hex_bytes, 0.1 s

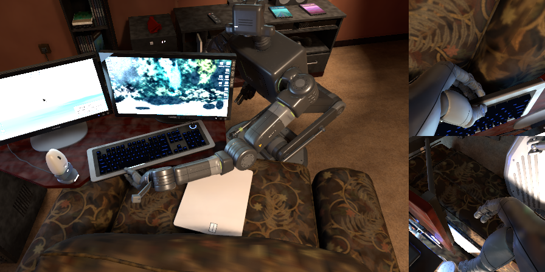R 194 911 1158, -43 -24 -87, -28 95 -13, 78, tips 15 0 124, 23 93 125, 6 94 125, -10 40 66, -22 39 60. L -283 882 641, -78 4 63, -3 -100 3, 8, tips 15 -35 124, 22 -58 125, 4 -59 125, -13 -59 121, -28 -58 110. Camera 1515, 1 73 69, 100 -1 0

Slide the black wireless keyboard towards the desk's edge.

8008008008008008002E780080080080080080080080080080080080080080080083E7FE7987ED7DB7F6FFF8027ED7FE80080080080880E7FC800800800800800800
